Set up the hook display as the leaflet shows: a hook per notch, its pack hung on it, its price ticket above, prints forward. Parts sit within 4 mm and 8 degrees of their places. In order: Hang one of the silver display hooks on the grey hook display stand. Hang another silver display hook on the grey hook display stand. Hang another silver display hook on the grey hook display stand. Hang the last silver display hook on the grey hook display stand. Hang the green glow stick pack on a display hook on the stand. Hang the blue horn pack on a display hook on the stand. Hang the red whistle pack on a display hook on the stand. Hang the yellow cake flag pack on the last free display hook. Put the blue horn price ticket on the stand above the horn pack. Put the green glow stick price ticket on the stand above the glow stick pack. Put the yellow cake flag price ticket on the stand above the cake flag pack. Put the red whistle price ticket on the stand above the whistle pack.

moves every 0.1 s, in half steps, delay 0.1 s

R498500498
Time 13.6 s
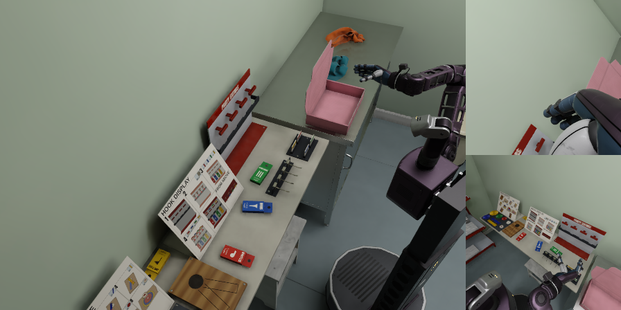C549 R608741554400509501503512599081t513490603i518589604m503590605r489590602l476588586e708753557

Rm500499500
Ri498500500m500484499r500491501l500498501
Ri496500500m500463488r500464495l502480506
Ri496500500m501453468r502446473l505455497
Ri497500500m502465463r502457456l506449473
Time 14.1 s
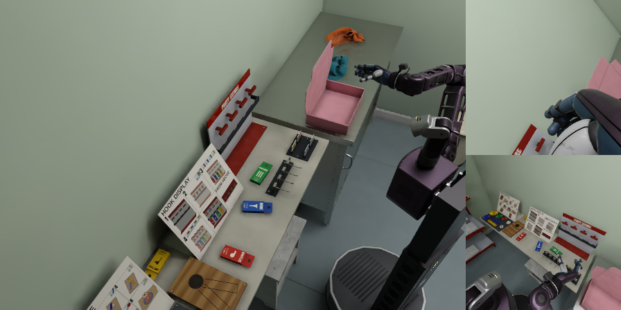C549 R608741554400509501503512599073t513490603i515589604m503561599r489565601l478575591e708753557

Rl503468461
Rm501496489l502490471
Rm500499494
Rt500501500i500499500r500501496l501500495
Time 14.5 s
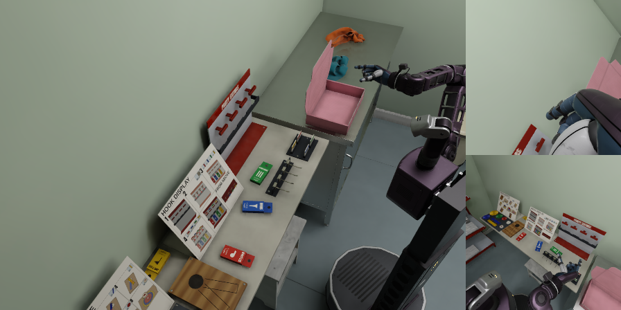C549 R608741554400509501503512599061t513489603i513589604m505536566r491533559l482533554e708753557

R497498496t500508501i500491500m500500497
R497494496t500512496i500486493
R499492496t500514490i500485487r500500499l500500499
Rt500512487i500489488
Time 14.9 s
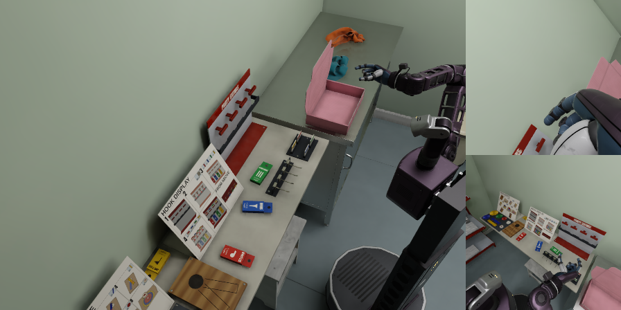C549 R608741554400509501503512599044t513500603i513575601m505536563r491534556l482533551e708753557

R498498498t500510490i500490493
Rt501511495i501489498
Rt501511498i502488500
Rt501512499i501488500
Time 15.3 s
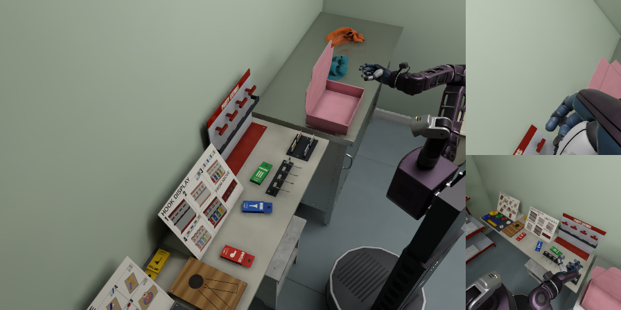C549 R608740554400509501503512599023t514514591i514561591m505536563r491534556l482533550e708753557

Ri501495500
R497500496i500495500
Rt500504500
R497500496t500499500i500498499
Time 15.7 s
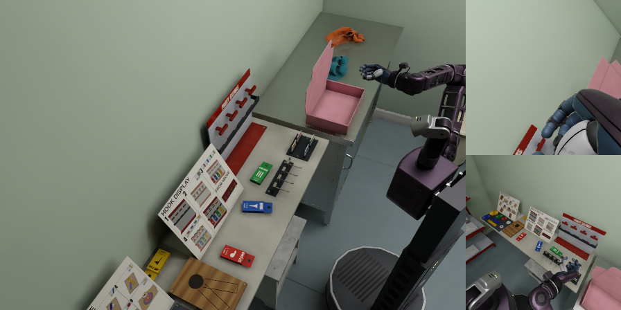C549 R608740554400509501503512599008t514524590i515553592m505536562r491534556l482533550e708753557

R497500496t500503498i501492496m500500498r500500498l500500498
Rt500502500i500499500m500501500r500500499l500500499
Rt501503500m500500501r500500501l500500501
R498498498t501502500i500499501m500500501r500500501l500500501
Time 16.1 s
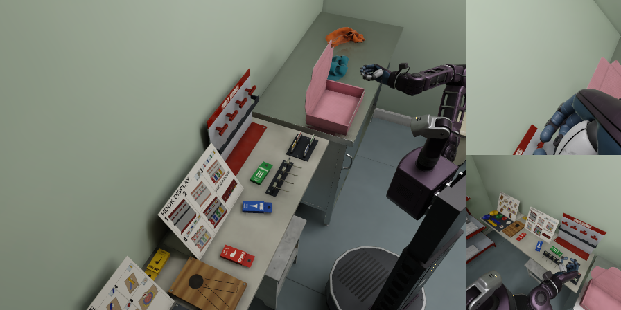C549 R607740554400509501503512599004t514527590i515549590m505537562r491534555l482533549e707753557

R498490498t500502501i500501501e502490500
R498474498t500504498i501496498m500500499r500500499l500500499e502474500
R499458496t500500501i500502501m500501500r500501500l501500500e502460500
R499448496m500500501r500501500e500454500
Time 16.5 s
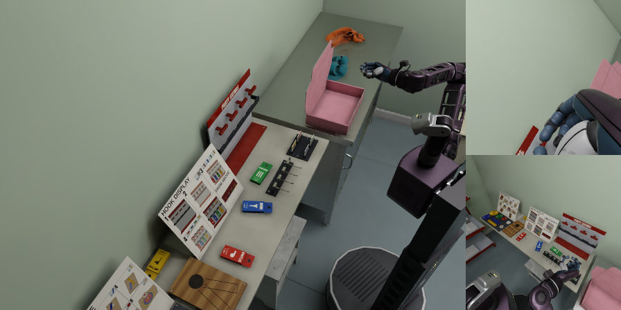C549 R607736554400509501503512599000t515530589i516548591m505536562r492534555l482533550e707750557

R497444496m500500501r500500501e500452498
R498452498e500456500
R498456498e502458500
R498458498e502460502
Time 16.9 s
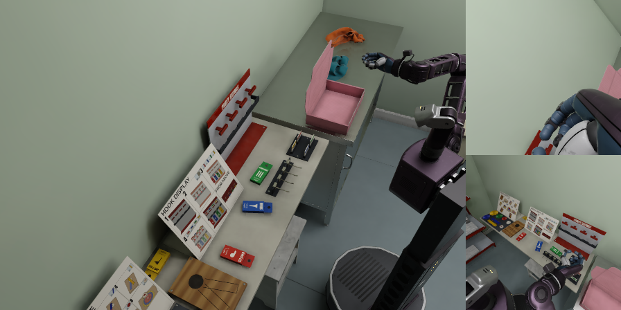C549 R607726554400509501502512599003t515528591i515551592m505537563r492534556l483533550e707740556

R498458498e500458500
R498464498r500500499e502460502
R497478496e503468504
hold
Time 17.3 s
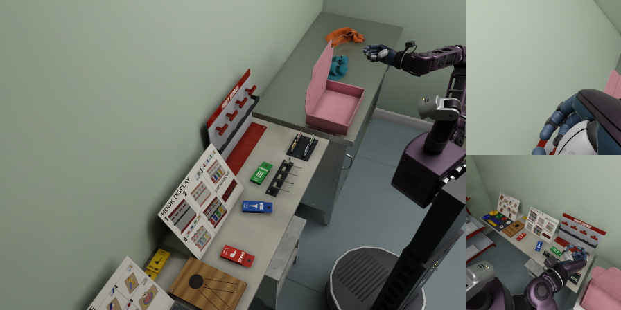C549 R607718554400508501503512599003t515528591i515551592m505537563r492534556l483533550e707732556

hold
hold
hold
hold
B501500503
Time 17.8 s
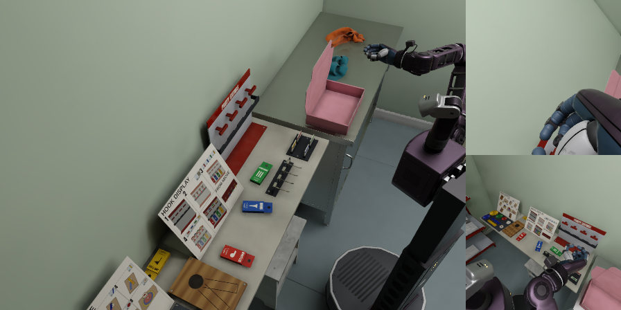C549 R607718554400509501503512599003t515528591i515551592m505537563r492534555l483533550e707730557

B504500511
B508500523
B512500536
R493502503 B516500547
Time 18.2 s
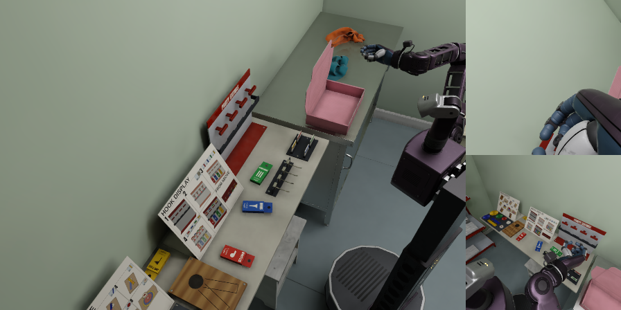C549 R603717552400508497498512599003t515528591i515551592m505537563r492534555l483533550e703730559

B520500558
B522500565
B524500571
B526500575
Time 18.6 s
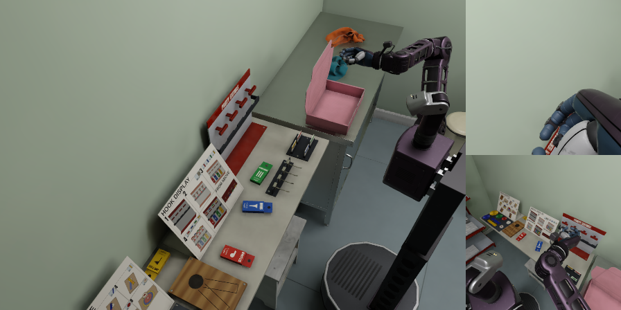C549 R582717547403509479480512597003t515528591i515551592m505537563r492534555l483533550e682730570

B526500576
B526500577
B525501575
B524501570
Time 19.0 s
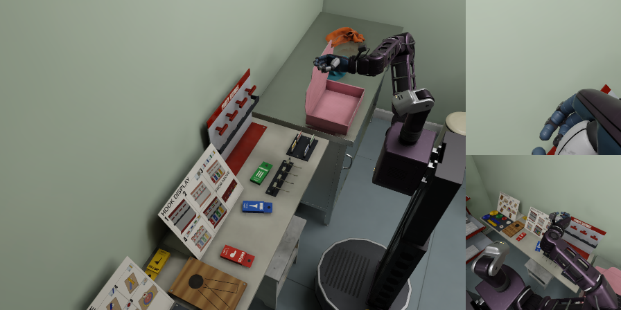C549 R559718534410509457459512590003t515528591i515551592m505537563r492534555l483533550e651730580

B522500563
B519500554
B515500545
B511500534
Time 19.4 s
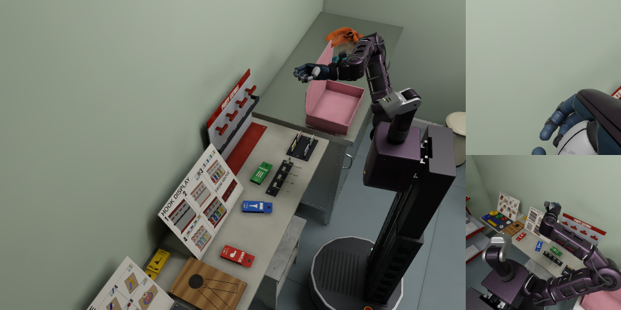C549 R542718520419509442443513581003t515528591i515551592m505537563r492534555l483533550e623730582

B507499522
hold
hold
hold
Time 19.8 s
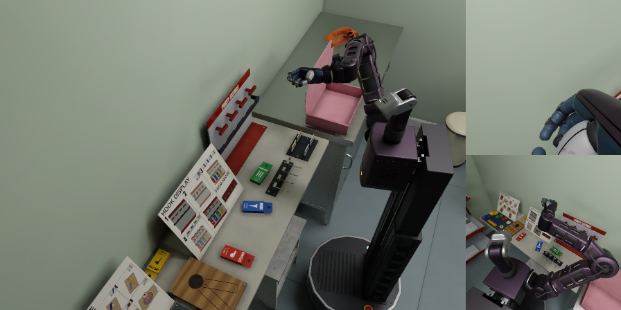C549 R538718515422509438439513578003t515528591i515551592m505537563r492534555l483533550e613730581

hold
hold
hold
hold
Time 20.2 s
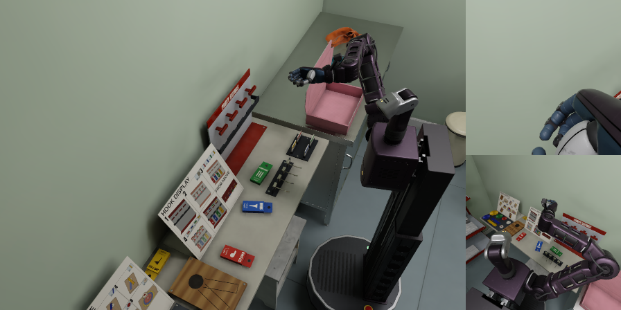C549 R538717515422509438439512578003t515528591i515551592m505537563r492534555l483533550e614730581

hold
hold
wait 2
R498512490495494493500
R499526482487488484500
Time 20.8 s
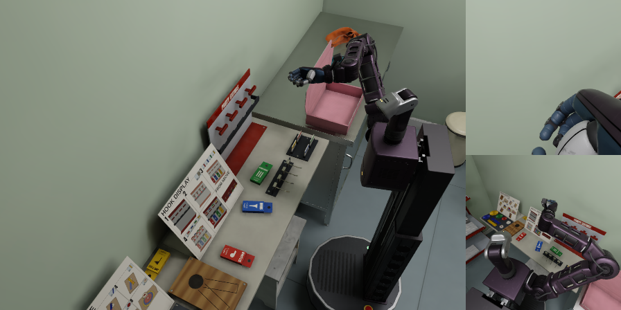C549 R538718515422509437439513578003t515528591i515551592m505537563r492534555l483533550e614730581

R497544472479480476500
R495556466475474468500
R495564462470470461500
R496566460468470459500
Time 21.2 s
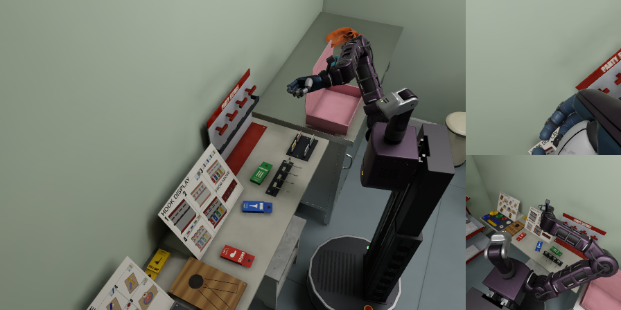C549 R538728509435512425433537564003t515528591i515551592m505537563r492534555l483533550e610733583

R496564460464470460500e473536518
R499560462462470461500
R502554467458474461500
R504546471456476462500
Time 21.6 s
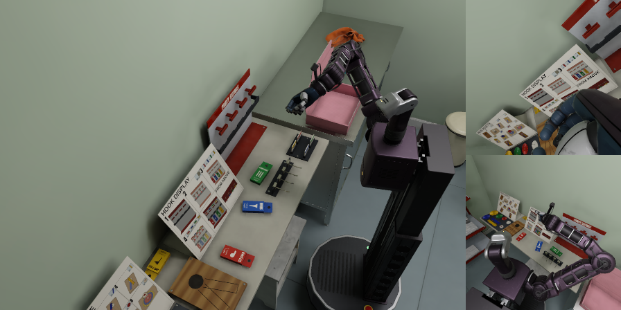C549 R538740501455505411437569536003t515528591i515551592m505537563r492534555l483533550e604740586

R505540475454480462500
R506536478454482462500
R507532482452486462500
R504530487450488465500
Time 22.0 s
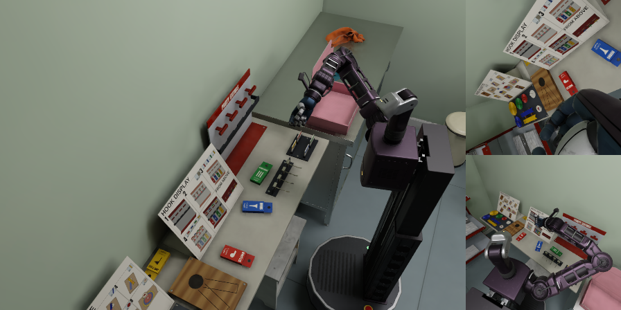C549 R540748497466485407457590501003t515528591i515551592m505537563r492534555l483533550e598750590

R498528492450492465500
R494526499450498465500e497548517
R491526506450502465500e501546514
R488524511450504465500e503548516
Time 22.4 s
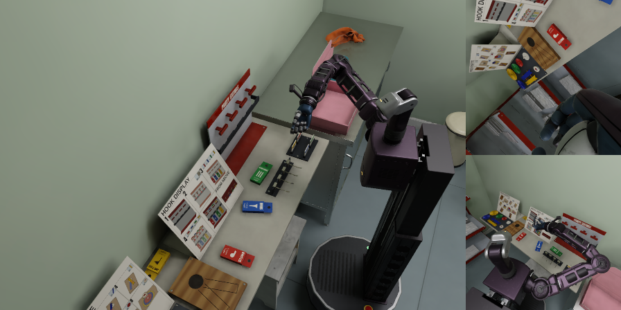C549 R539753496462461416482592466003t515528591i515551592m505537563r492534555l483533550e596761594

R485526515450506463500
R481528520450510463500
R478536525452514462500
R475542529456518462500
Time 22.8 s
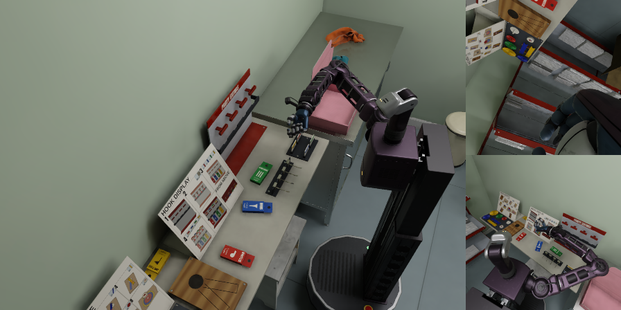C549 R534758501445446436502576435003t515528591i515551592m505537563r492534555l483533550e597771597

R472550536458522461500
R471556540460524461500
R472562544460524461500
R472566546462526461500
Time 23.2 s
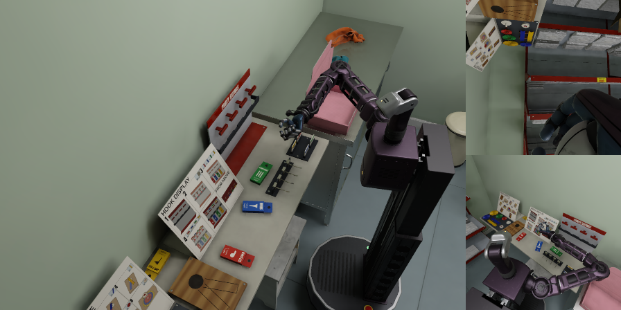C549 R528769511422450463508551414003t515528591i515551592m505537563r492534555l483533550e600773599

R477576547465528458500
R482584546469530457500
R493590546476530458500
R499594545480528459500
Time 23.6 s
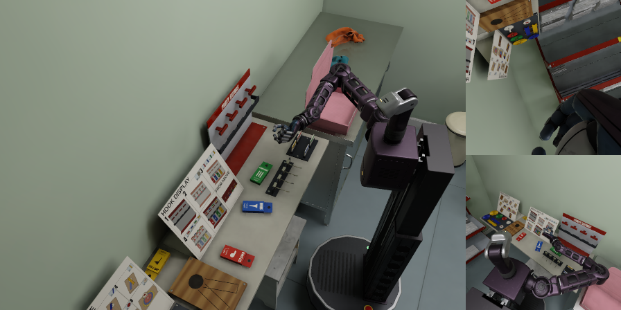C549 R522786522405470491501527404003t515528591i515551592m505537563r492534555l483533550e603778600

R503594544480528459500
R502596542482528459500
R504596542484528460500e505514503
R508596541484528460500e505512503
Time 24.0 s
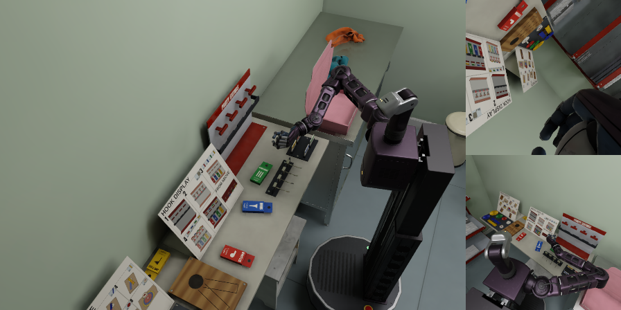C549 R523807533401499513487515402003t515528591i515551592m505537563r492534555l483533550e605782601

R519594537486526460500e507510503
R531594533488524460500e509512502
R541592531492522461500e511512502
R548592527494522460500e509510502
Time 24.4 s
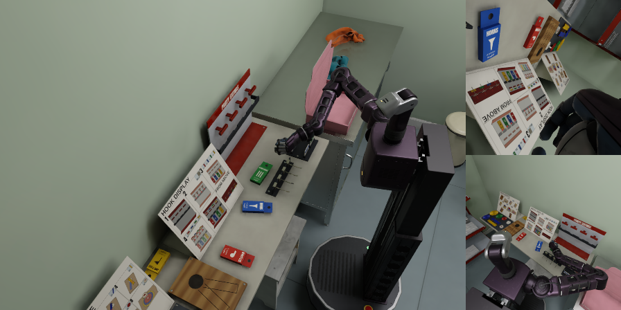C549 R527828541409528529473511404003t515528591i515551592m505537563r492534555l483533550e606785602

R552590525497520462500
R550590525497520462500
R550590525497520462500e510528500
R550590525496520460500
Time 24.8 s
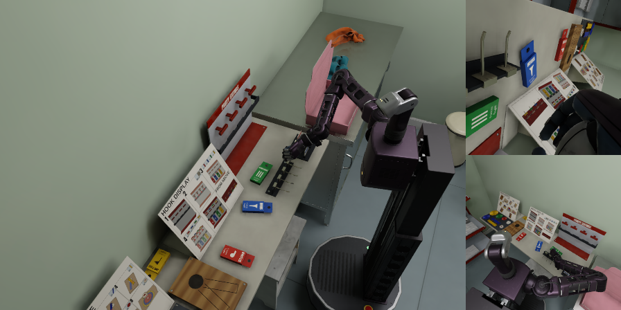C549 R538848547425552540463517409003t515528591i515551592m505537563r492534555l483533550e608788602

R543578522497518466500
R536566517496516470500e506520501
R527550513498512478500
R520536508499508484500
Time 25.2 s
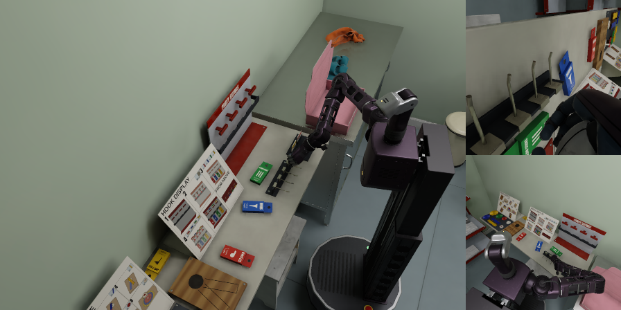C549 R547864552445569547457524413003t515528591i515551592m505537563r492534555l483533550e609793602

R511518504
hold
hold
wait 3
Re515514501
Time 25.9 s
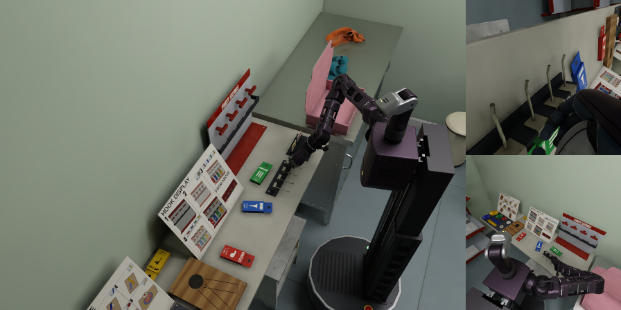C549 R550867554449572548456526414003t515528591i515551592m505537563r492534555l483533550e610794602

Re527528503
Re531532502
Re531532500
Re528532499
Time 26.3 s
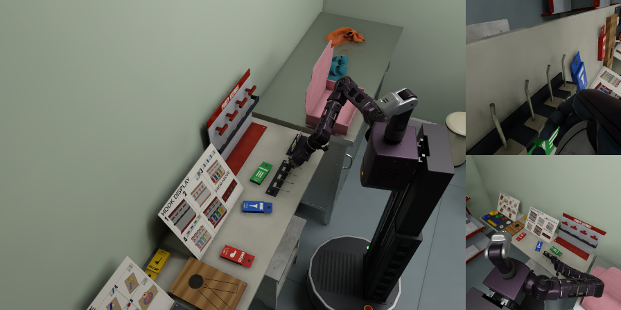C549 R550867554449572548456526414003t515528591i515551592m505537563r492534555l483533550e613799602

Re528534497
Re528532497
Re527530495
R500500498e525530493
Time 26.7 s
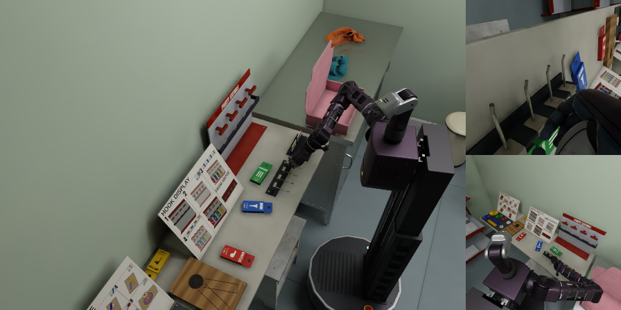C549 R549867554449572548456526414003t515528591i515551592m505537563r492534555l483533550e619806602

Re525532491
Re525534491
Re521528492
hold
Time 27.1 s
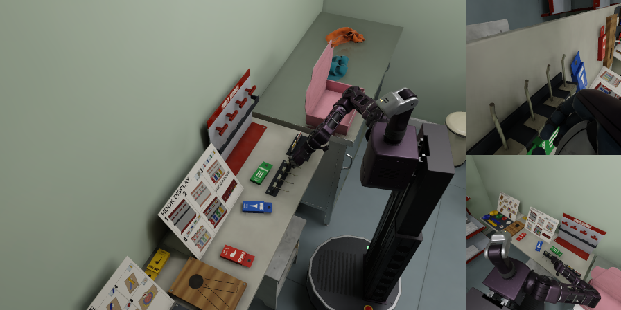C549 R549867554449572548456526414003t515528591i515551592m505537563r492534555l483533550e624812600

hold
hold
R495520505
R490538512500502500500
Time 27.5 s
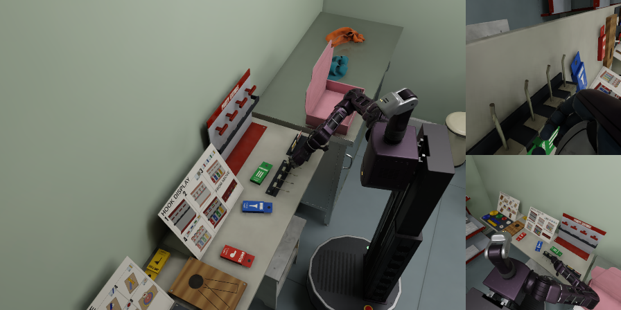C549 R549867554449572548456526414003t515528591i515551592m505537563r492534555l483533550e625814599

R489548516
R491546514
R492538512
R493524507
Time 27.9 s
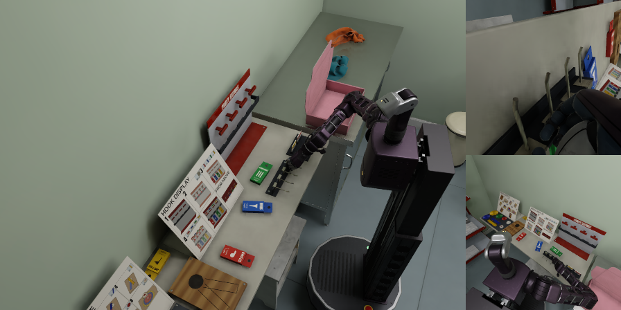C549 R547876557450572548455526414003t515528591i515551592m505537563r492534555l483533550e625817598

R496512503
hold
R500500498
hold
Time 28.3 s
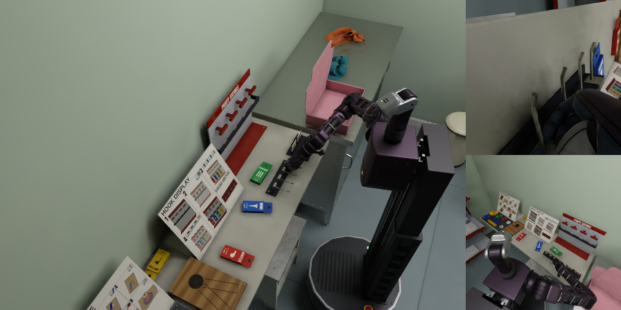C549 R546880558450572548455526414003t515528591i515551592m505537563r492534555l483533550e625818597

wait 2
R498498498498500498500
R496498499
hold
R498500498
Rt499505500i500494500
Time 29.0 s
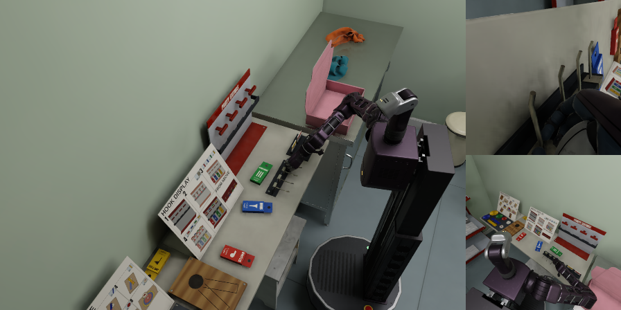C549 R546880558450573547456525414003t515528591i515551592m505537563r492534555l483533550e624818597

hold
Ri500494500
Rt500500499i500499499
Rt500502498i501497497m500500498r500500499l500500499
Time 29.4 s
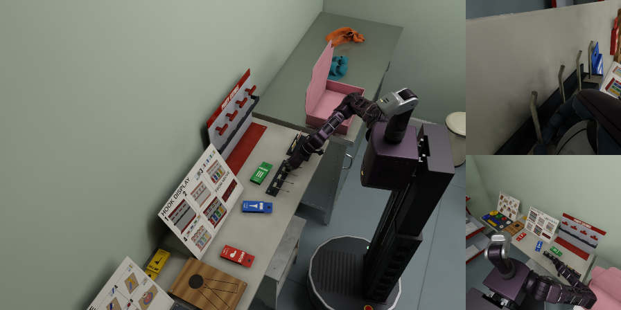C549 R546880558450573547456525414000t515531591i515546593m505537563r492534555l483533550e624818597

Rt500503498i501496497m500500497r500500497l500500498
Rt500502499i501497499
Rm500500497l500500498
R500498498i500498499r500501498
R500496498m500500498l500501498
R502492498
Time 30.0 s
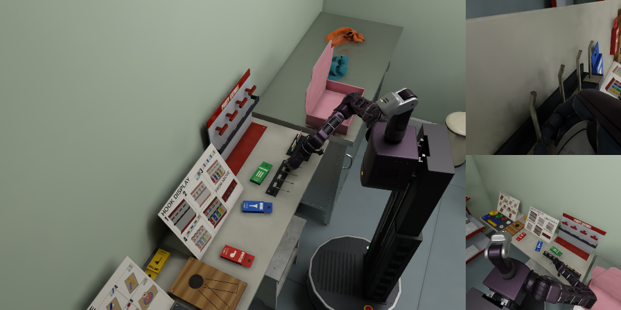C549 R546880558450573547456525414000t515531590i516545592m505537558r492534552l482533548e624818597

R502488498
R500486498
R500488498
hold
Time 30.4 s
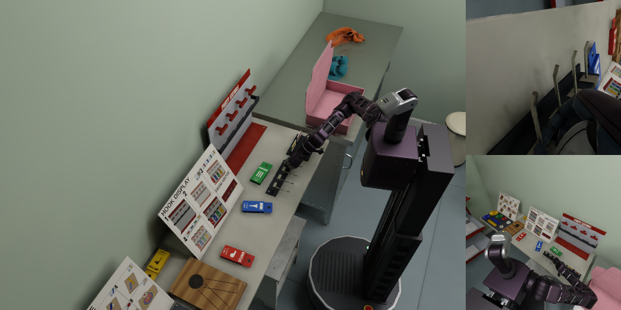C549 R546878558450573547456525414000t515531590i516545592m505537558r492535551l482534546e624817598

hold
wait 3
R500500500
hold
hold
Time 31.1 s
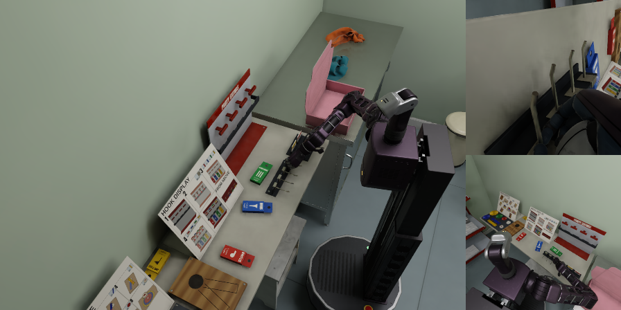C549 R546877558450573547456525414000t515531590i516545592m505537558r492535551l482534546e625817598

hold
R497480493
R491460487
R482442481
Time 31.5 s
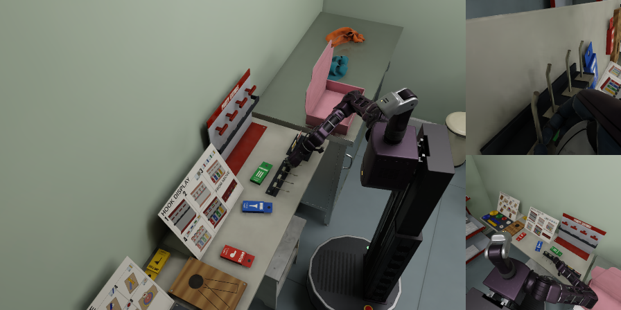C549 R545874558450573547456525414000t515531590i516545592m505537558r492535551l482534546e624816598

R471434487
R461434522
R457438563500500502500
R456444588
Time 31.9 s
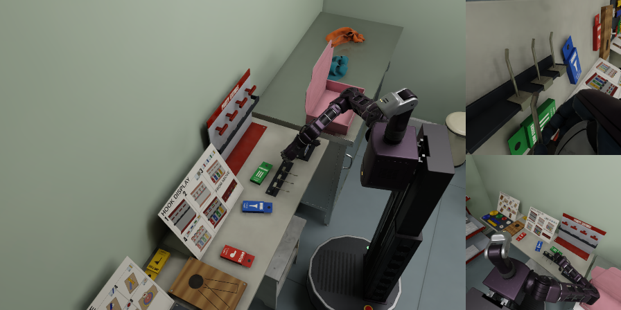C549 R539861560450572547456526414000t515531590i516545592m505537558r492535551l482534546e620812600

R457444592
R456444590
R458446588498500502500
R456444590
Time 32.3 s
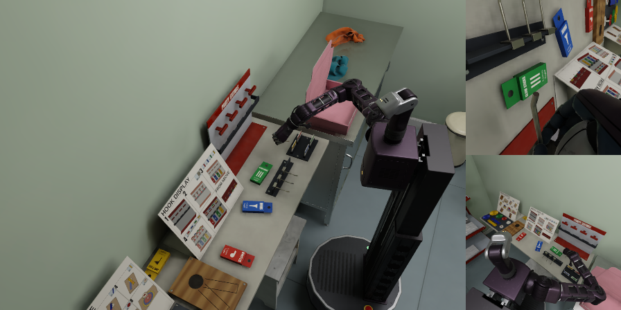C549 R530850579449572547455525414000t515531590i516545592m505537558r492535551l482534546e621802603

R458444590500502502500
R458444590
R460450585500500502500
R463458581t500503499i500497499m500500499r500500499
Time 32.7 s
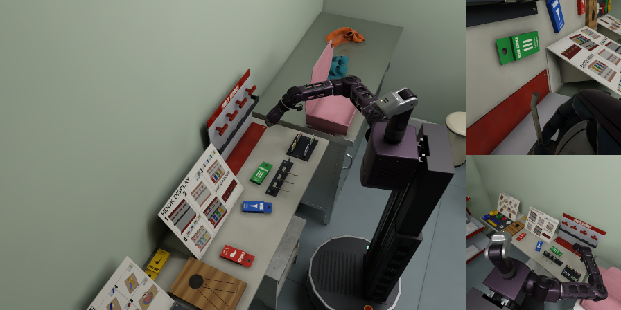C549 R521839598449572547455524414000t515531590i516545592m505537558r492535551l482534546e618798603

R467472574t501504498l500500499
R471482569m500500498r500501498
R473492562i501496498l500501499
R480498553
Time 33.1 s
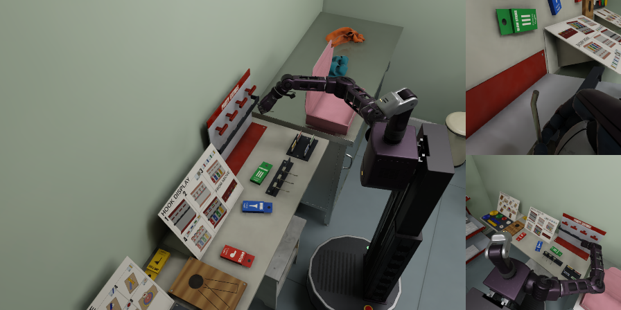C549 R514834614448572546455523414000t515532590i516545592m505537556r492535550l482534545e611798602

R485500540
R494500520t500503499i500497499
R499498504
Ri500498499m500500501r500499501
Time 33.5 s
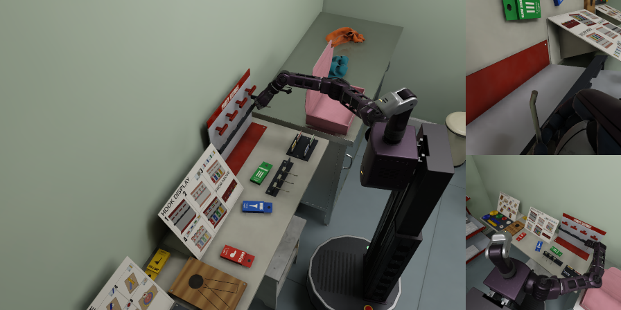C549 R511834622448572547455523414000t515532590i516545592m505537555r492536549l482535545e604798600

Rl501499501
hold
Rm500500501
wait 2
R504496497
hold
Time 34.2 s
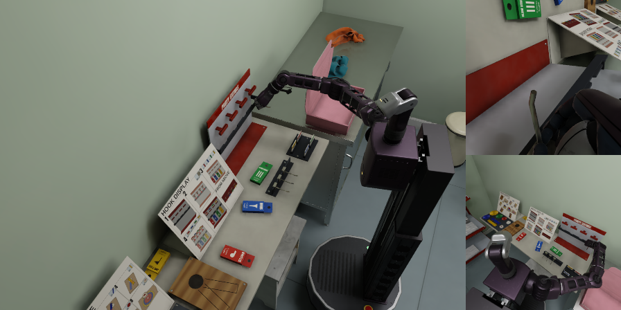C549 R511834622448572547455524414000t515532590i516545592m506536557r492535550l482534546e604798599

R502498498
hold
hold
R493498503496498499500
R483500507492496500500
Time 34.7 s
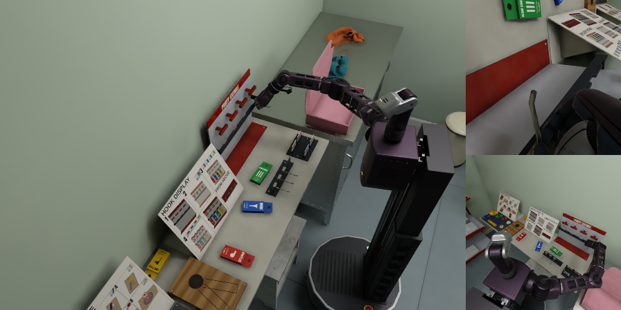C549 R511834622448572547455523414000t515532590i516545592m506536557r492535550l482534546e604798600

R479500508494498499500
R483500505
R490502502
R496506499
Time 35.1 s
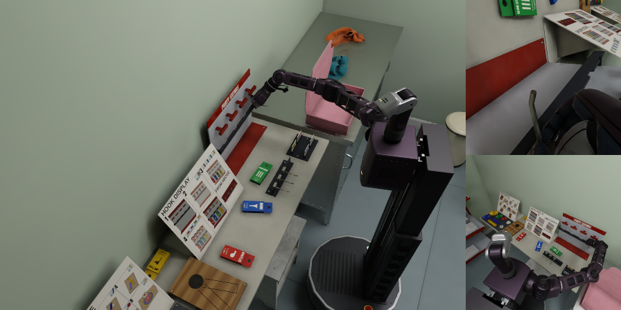C549 R507834624448574543456520412000t515532590i516545592m506536557r492535550l482534546e597798596

R500512500
R502516498
R502518498
R502516498
